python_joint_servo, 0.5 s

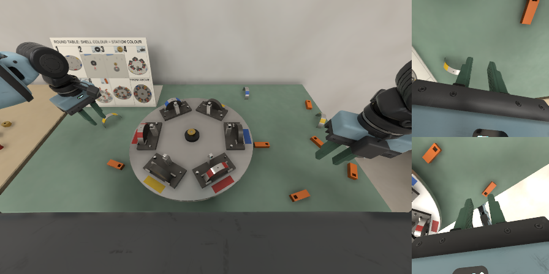R joints 117 75 -77 136 -80 99 -95, 344 -312 1005, 0 0 -100, -39 -92 0, 29. L joints 123 59 -101 88 94 -86 92, 538 404 941, 0 0 -100, -90 44 0, 29. Torso joints 417. Base. Head 0 54. Camera 181 0 1315, 59 0 -81, 0 -100 0
right.servo_j([2.035, 1.303, -1.352, 2.372, -1.393, 1.730, -1.652])
right.gripper.move(0.029)
left.servo_j([2.154, 1.036, -1.769, 1.543, 1.639, -1.495, 1.610])
left.gripper.move(0.029)
torso.move(0.417)
base.move(0.000, 0.000, 0.000)
head.move(-0.002, 0.944)

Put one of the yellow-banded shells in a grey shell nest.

right.servo_j([2.033, 1.302, -1.354, 2.374, -1.396, 1.732, -1.647])
left.servo_j([2.101, 0.908, -1.777, 1.241, 1.660, -1.450, 2.173])
